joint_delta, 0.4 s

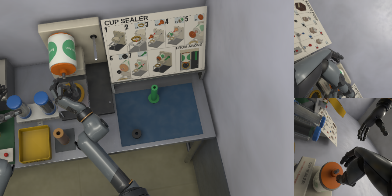R joints -7 8 -17 112 -11 2 -51, 612 -173 1060, 96 -28 -2, 26 86 44, 36, tips 17 20 124, 26 73 125, 6 73 124, -13 40 67. L joints 12 29 -31 125 2 -24 129, 562 8 1204, 28 -95 16, -96 -27 9, 96, tips 17 13 122, 29 -106 123, 6 -107 125, -18 -107 121. Torso joints 718. Base. Camera 15 -227 2228, 32 -16 -93, -44 -90 1

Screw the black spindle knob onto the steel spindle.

R501500500499500501500512t500484502i502518502m500482485r500500500 B500500500
